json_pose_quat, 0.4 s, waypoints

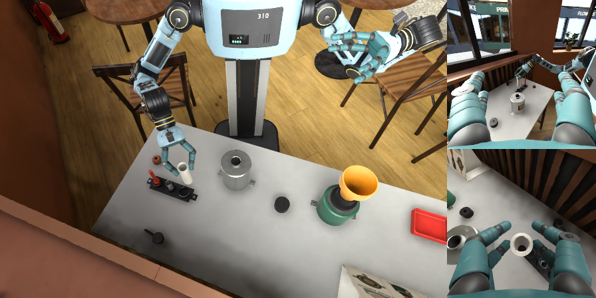R 548 -219 220, 68 31 -67, 41 -91 0, 31, tips 19 -23 131, 19 24 131, -19 26 132, -19 -26 131. L 353 241 467, 32 -94 -7, -95 -32 -1, 112, tips 19 66 131, 19 -66 131, -19 -66 131, -19 66 131. Base. Camera 921 -40 960, -51 -6 -86, -3 100 -5
{"right": {"position": [0.548, -0.219, 0.220], "rotation": [0.088, -0.892, -0.193, -0.398], "gripper": 0.031, "thumb": [0.019, -0.023, 0.131], "index": [0.019, 0.024, 0.131], "middle": [-0.019, 0.026, 0.132], "ring": [-0.019, -0.026, 0.131]}, "left": {"position": [0.353, 0.241, 0.467], "rotation": [0.395, 0.593, -0.428, 0.556], "gripper": 0.112, "thumb": [0.019, 0.066, 0.131], "index": [0.019, -0.066, 0.131], "middle": [-0.019, -0.066, 0.131], "ring": [-0.019, 0.066, 0.131]}, "base": [0.000, 0.000, 0.000]}

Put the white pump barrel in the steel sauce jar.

{"right": {"position": [0.515, -0.122, 0.275], "rotation": [0.089, -0.893, -0.194, -0.397], "middle": [-0.019, 0.019, 0.130], "ring": [-0.019, -0.019, 0.130]}, "left": {"position": [0.353, 0.242, 0.467], "rotation": [0.395, 0.593, -0.429, 0.556]}}
